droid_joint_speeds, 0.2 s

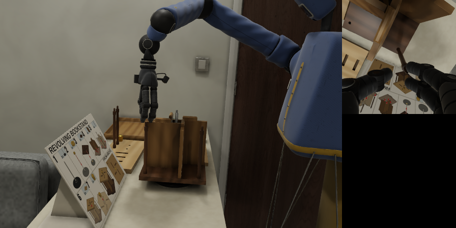R joints 118 -3 -109 86 -65 28 64, 727 272 286, 1 11 -99, -48 87 9, 22, tips 0 -23 177, 15 21 178, -15 21 178. Torso joints 654. Base. Camera 459 1403 581, 14 -96 -24, -99 -16 4

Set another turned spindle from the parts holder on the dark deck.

[0.02, 0.16, -0.03, -0.05, -0.13, 0.03, 0.18, 0.86, 0.000, 0.000, 0.000, 0.000, 0.000, 0.000, 0.000, 0.000, 0.000, 0.000, 0.000, 0.000, 0.00]
